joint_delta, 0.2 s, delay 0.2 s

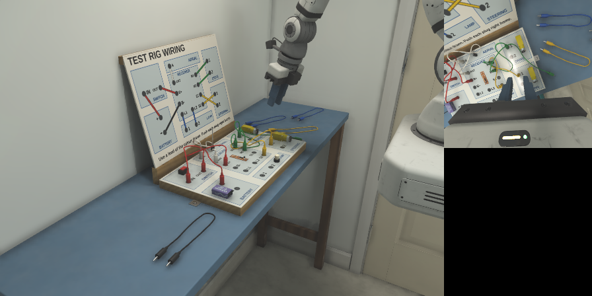R joints 14 28 126 11 10 -6, 530 -106 990, 28 -4 -96, -29 -96 -5, 22. Torso joints 613. Base. Camera 91 908 1346, 48 -77 -43, -85 -53 0

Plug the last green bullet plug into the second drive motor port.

R538535411435653497500 B500500500
